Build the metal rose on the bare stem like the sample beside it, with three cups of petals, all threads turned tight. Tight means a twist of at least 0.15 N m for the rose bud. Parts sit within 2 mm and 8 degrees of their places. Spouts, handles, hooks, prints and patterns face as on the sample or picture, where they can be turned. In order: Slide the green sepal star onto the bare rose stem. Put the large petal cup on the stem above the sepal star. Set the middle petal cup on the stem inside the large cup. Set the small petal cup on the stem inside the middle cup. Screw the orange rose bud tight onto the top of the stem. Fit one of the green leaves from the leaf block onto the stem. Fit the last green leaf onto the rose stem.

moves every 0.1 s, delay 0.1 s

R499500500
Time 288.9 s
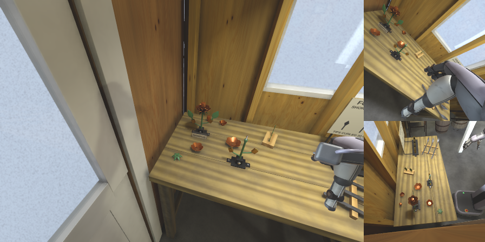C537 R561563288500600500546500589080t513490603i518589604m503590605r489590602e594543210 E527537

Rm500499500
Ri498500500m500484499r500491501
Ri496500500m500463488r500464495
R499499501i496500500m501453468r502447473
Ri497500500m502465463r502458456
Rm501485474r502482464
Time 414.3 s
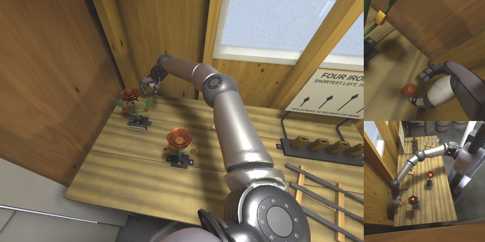C553 R460632391500600500409500542042t513512604i520567606m505567605r492533555e523570324 E469553

R499522498
R500514499
hold
hold
hold
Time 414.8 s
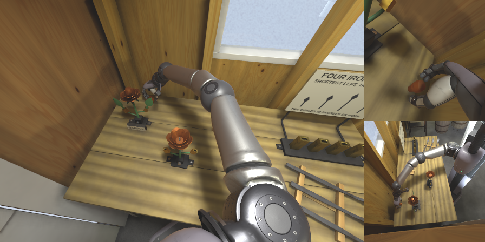C553 R460639390500600500409500542042t513512604i520567606m505567605r492533555e522575324 E469553

hold
Rt500504500i500495500m500495500
Rt500512500i500488500m500488500
Ri500487500m500488500
Rt500511500i500493499m500494499
Rt500503500i500495499m500495499
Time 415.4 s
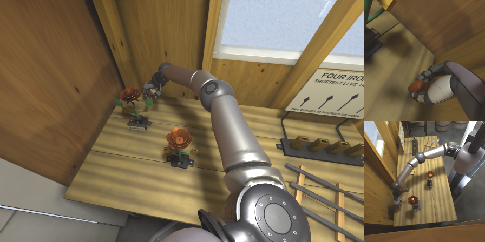C553 R460639390500600500409500542021t513522604i520555606m505556606r492533555e522575324 E469553

Rt500502499i500496499m500498499
Rt501510497i499491498m500494498r500501498
Rt502519494i498489497m500492497r500500497
Rt502520493m500492497
R499496498t503521493i498488496m499491497r500500498
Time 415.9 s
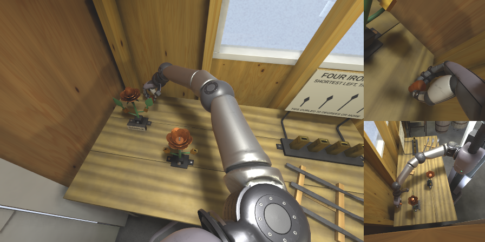C553 R460639390500600500409500542017t512523604i520553605m505553605r492534553e522575324 E469553

R499492498t502517495i499489497m499492498r500500498
R499488499t502514496i499490497m500494498r500500498
R500487499r500500498
R500490499r500500498
Rr500501498
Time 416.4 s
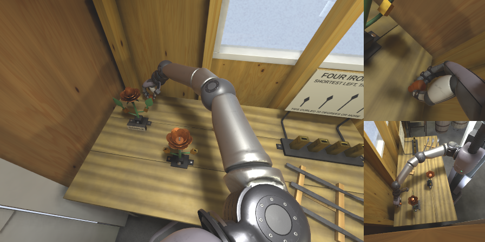C553 R460637390500600500409500542017t513523604i521553606m505553605r492534550e522573324 E469553

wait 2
Rr500501499
hold
R500497499
R500493499500499500500
R500486498500498500500
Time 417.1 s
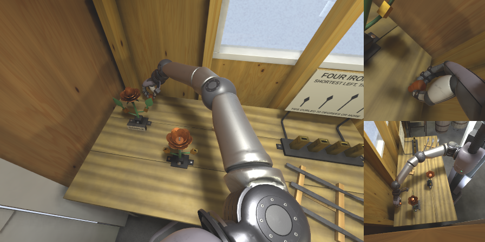C553 R460635390500600500409500542017t513523604i521553606m506553605r492535548e523573324 E469553

R501474497500495500500
R503461495500492500500e510487499
R509449490500489500500e518479499
R515441485500487500500
R523440477500485500500
